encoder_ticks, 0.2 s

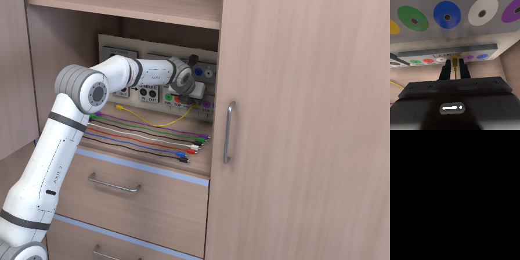R joints 12 30 74 18 30 -24, 812 -129 83, 74 0 -67, -1 -100 0, 20. Torso joints 316. Base. Camera -530 -619 655, 85 31 -43, 36 -93 5
2189,2386,2892,2253,2389,1778,20,316,0,0,2048

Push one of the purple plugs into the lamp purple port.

2190,2365,2903,2246,2398,1787,20,316,0,0,2048
